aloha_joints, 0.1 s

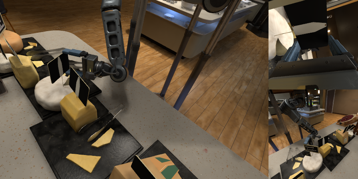R joints 93 92 -143 108 11 -109 -118, 476 -572 1041, -21 -98 -4, -10 -2 99, 88. Torso joints 476. Camera 1032 -374 1435, -73 14 -67, 3 98 17
[1.619, 1.602, -2.502, 1.877, 0.187, -1.909, -2.057, 0.93, 0.476]

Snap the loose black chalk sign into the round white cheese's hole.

[1.641, 1.577, -2.486, 1.869, 0.150, -1.901, -2.079, 0.88, 0.476]
